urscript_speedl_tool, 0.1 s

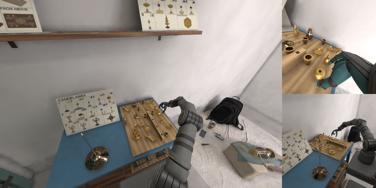R 190 646 633, -39 91 -15, -35 0 94, 36, tips 13 6 105, 13 72 105, 5 37 62. Base. Camera 708, 0 59 81, 100 0 0

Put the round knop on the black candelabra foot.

speedl(in_tool([-0.003, 0.005, 0.079, 0.00, 0.00, 0.00]), a=5)
rq_move(143)
set_thumb([0.000, 0.000, 0.000])
set_index([0.000, 0.000, 0.000])
set_middle([0.000, 0.000, 0.000])
set_base([0.000, 0.000, 0.00])
